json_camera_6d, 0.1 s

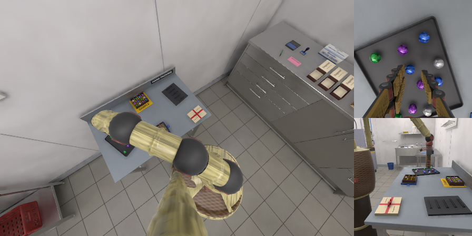R -459 118 952, 0 37 93, 82 -54 21, 34. Base. Camera 998, 1 -36 -93
{"arm": {"position": [-0.459, 0.118, 0.952], "rotation": [-0.578, -0.758, 0.302, 0.816, -0.537, 0.213], "gripper": 0.034}, "base": [0.000, 0.000, 0.000]}

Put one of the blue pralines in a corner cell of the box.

{"arm": {"position": [-0.454, 0.108, 0.956], "rotation": [-0.564, -0.767, 0.307, 0.826, -0.524, 0.208], "gripper": 0.034}, "base": [0.000, 0.000, 0.014]}
